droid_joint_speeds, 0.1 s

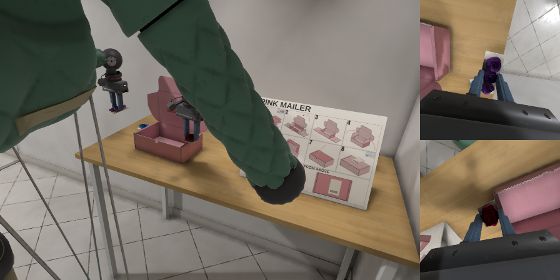R joints 22 29 -47 113 36 -104 66, 592 -99 120, 0 0 -100, 22 98 0, 35. L joints 31 52 -52 109 55 -88 43, 653 314 142, 0 0 -100, 6 100 0, 27. Torso joints 911. Base. Camera -229 -554 562, 82 38 -44, 43 -90 3

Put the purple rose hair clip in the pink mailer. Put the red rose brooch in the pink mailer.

[0.18, -0.36, -0.17, -0.33, -0.05, -0.02, -0.12, 0.71, 0.00, 0.00, 0.00, 0.00, 0.00, 0.00, 0.00, 0.78, 0.000, 0.000, 0.000, 0.00]
